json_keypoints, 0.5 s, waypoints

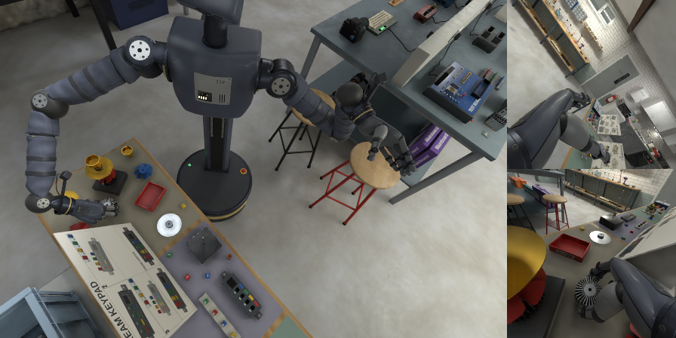R 450 -369 847, -39 12 -91, 30 95 0, 51, tips 15 11 124, 24 77 125, 6 78 125, -10 40 60, -21 40 54. L 429 485 1369, 100 -9 -3, -8 -99 14, 96, tips 15 12 123, 21 -106 124, 4 -106 125, -13 -107 122, -28 -104 102. Base. Camera 751 85 1847, -47 10 -87, -5 99 14
{"right": {"points": [497.0, -383.2, 956.3, 439.7, -402.7, 846.8, 460.8, -335.1, 846.6], "thumb": [15.0, 11.4, 124.5], "index": [23.8, 76.9, 125.4], "middle": [6.3, 77.6, 124.9], "ring": [-9.6, 40.1, 60.0], "little": [-21.0, 39.5, 54.2]}, "left": {"points": [309.3, 495.0, 1373.1, 424.2, 427.5, 1377.1, 433.4, 542.0, 1361.0], "thumb": [15.0, 12.0, 123.1], "index": [21.1, -105.6, 124.2], "middle": [4.0, -106.2, 125.3], "ring": [-12.6, -106.9, 121.5], "little": [-28.1, -104.4, 102.2]}, "base": [0.0, 0.0, 0.000]}

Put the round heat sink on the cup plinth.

{"right": {"points": [494.8, -377.1, 998.8, 438.9, -386.9, 889.4, 458.4, -333.9, 889.2], "thumb": [15.9, 29.5, 122.4], "index": [22.8, 67.0, 124.1], "middle": [6.2, 68.5, 123.0], "ring": [-10.5, 41.9, 56.5], "little": [-21.0, 40.6, 52.2]}, "left": {"points": [309.1, 495.1, 1373.1, 424.0, 427.6, 1377.1, 433.3, 542.1, 1361.0]}, "base": [0.3, 0.0, 0.000]}
